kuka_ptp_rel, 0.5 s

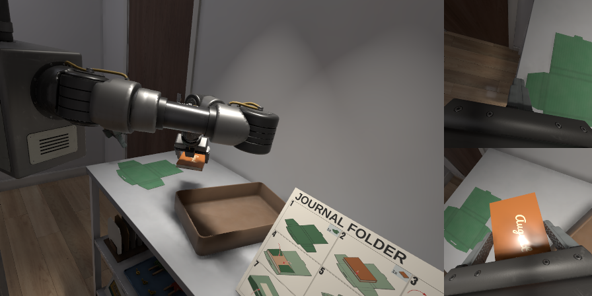R joints 81 65 -85 134 -63 -32 -50, 495 -308 158, 57 20 -80, 33 -94 1, 98. L joints 89 23 -108 107 -58 -31 -33, 564 105 77, 44 -17 -88, -37 -93 0, 0. Torso joints 738. Base. Camera -329 -741 561, 87 34 -35, 41 -90 14

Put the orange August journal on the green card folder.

R: PTP_REL {A1 -5.55, A2 -12.14, A3 -0.63, A4 -5.58, A5 7.14, A6 1.41, A7 -17.24}
R: GRIP(88.4)
L: PTP_REL {A1 -0.29, A2 0.05, A3 -0.10, A4 -0.22, A5 0.34, A6 -0.16, A7 -0.38}
SET_torso({t1 2.3})
